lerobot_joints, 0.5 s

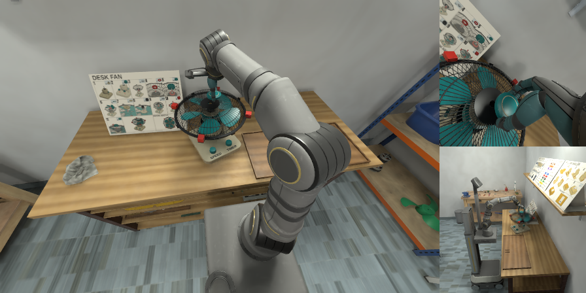R joints 22 6 41 83 -22 60 30, 518 96 279, 0 -1 -100, 99 -13 0, 49, tips 13 8 105, 20 70 105, 6 70 105. Torso joints 492. Base. Head -9 53. Camera 13 148 607, 60 -9 -79, -15 -99 0
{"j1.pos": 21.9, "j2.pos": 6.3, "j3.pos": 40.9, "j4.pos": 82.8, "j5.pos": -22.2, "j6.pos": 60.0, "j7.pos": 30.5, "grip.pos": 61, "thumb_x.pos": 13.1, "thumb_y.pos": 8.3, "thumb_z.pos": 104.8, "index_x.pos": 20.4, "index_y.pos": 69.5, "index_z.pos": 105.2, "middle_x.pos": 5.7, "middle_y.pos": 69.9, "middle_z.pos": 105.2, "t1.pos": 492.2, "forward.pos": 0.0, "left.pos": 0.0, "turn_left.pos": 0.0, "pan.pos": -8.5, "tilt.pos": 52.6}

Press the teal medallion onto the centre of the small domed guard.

{"j1.pos": 18.9, "j2.pos": 9.3, "j3.pos": 41.8, "j4.pos": 79.6, "j5.pos": -25.5, "j6.pos": 61.6, "j7.pos": 33.4, "grip.pos": 42, "thumb_x.pos": 13.8, "thumb_y.pos": 24.1, "thumb_z.pos": 102.9, "index_x.pos": 19.7, "index_y.pos": 61.7, "index_z.pos": 104.5, "middle_x.pos": 5.5, "middle_y.pos": 60.4, "middle_z.pos": 103.5, "t1.pos": 492.2, "forward.pos": 0.0, "left.pos": 0.0, "turn_left.pos": 0.0, "pan.pos": -8.5, "tilt.pos": 52.6}
